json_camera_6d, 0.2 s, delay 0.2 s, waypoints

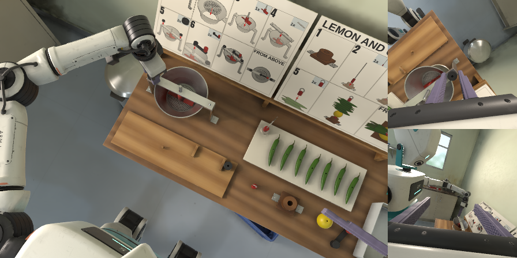R 201 209 620, -81 -56 20, 57 -82 3, 128. L -127 -164 1053, 0 22 97, -57 -80 18, 35. Base. Camera 1915, 0 -22 -97
{"right": {"position": [0.201, 0.209, 0.620], "rotation": [-0.144, -0.135, -0.980, 0.572, -0.819, 0.029], "gripper": 0.128}, "left": {"position": [-0.127, -0.164, 1.053], "rotation": [-0.824, 0.551, -0.131, -0.566, -0.804, 0.183], "gripper": 0.035}, "base": [0.000, 0.000, 0.000]}

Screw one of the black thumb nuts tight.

{"right": {"position": [0.201, 0.210, 0.620], "rotation": [-0.144, -0.135, -0.980, 0.572, -0.819, 0.029], "gripper": 0.128}, "left": {"position": [-0.126, -0.163, 1.055], "rotation": [-0.732, 0.663, -0.156, -0.682, -0.714, 0.162], "gripper": 0.035}, "base": [0.000, 0.000, 0.000]}
